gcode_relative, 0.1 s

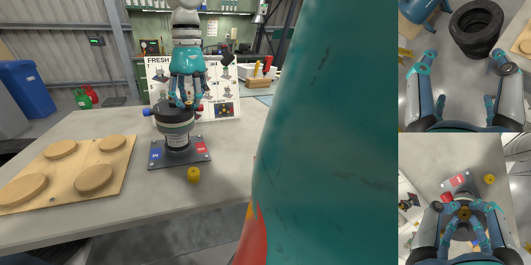R 321 -344 186, 0 0 -100, 45 90 0, 26, tips 0 -20 123, 19 0 123, 0 20 123, -20 0 122. L 450 313 284, 71 5 -71, 37 -88 30, 122, tips 0 68 123, 68 0 123, 0 -67 124, -68 0 123. Base. Head -58 35. Camera 123 -75 324, 43 -70 -57, -85 -53 0

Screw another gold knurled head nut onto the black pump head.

T1 G91 G1 X0.0 Y0.0 Z0.0 A0.0 B0.0 C0.0 S35.7
T1 M100 (ring) 1.0 0.0 0.0
T2 G91 G1 X0.0 Y0.0 Z0.0 A0.0 B0.0 C0.0 S122.8
